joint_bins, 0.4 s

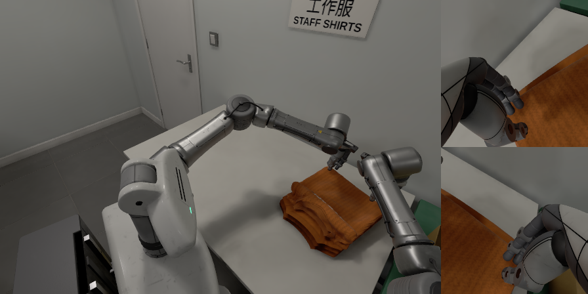R joints 79 38 -57 80 62 -87 54, 787 -127 148, -18 0 -98, 98 0 -18, 9, tips 16 34 134, 25 58 136, 7 61 135, -11 66 131. L joints 102 35 -94 74 86 -65 63, 795 54 148, -18 1 -98, -98 1 18, 20, tips 15 -30 134, 25 -67 135, 6 -67 135, -11 -59 131. Torso joints 593. Base. Camera 52 -257 792, 40 67 -63, 85 -53 -2

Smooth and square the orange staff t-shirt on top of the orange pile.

121 130 122 135 114 142 137 0 129 132 128 128 127 128 128 124 128 128 123 128 122 129 123 136 106 141 144 19 128 125 128 128 133 128 128 133 128 128 129 129 128 128 128 128
